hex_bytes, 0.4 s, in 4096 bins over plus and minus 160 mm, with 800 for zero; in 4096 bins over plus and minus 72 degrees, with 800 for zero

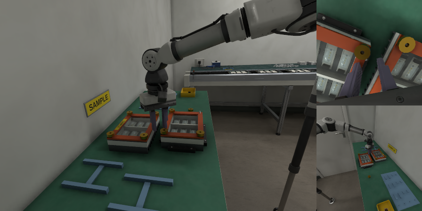R -14 276 516, -1 100 0, -92 -1 -39, 29. Base. Camera 346, -2 36 93, 100 6 0

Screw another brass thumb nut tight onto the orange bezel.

8A57E77FD800800800B33800800800
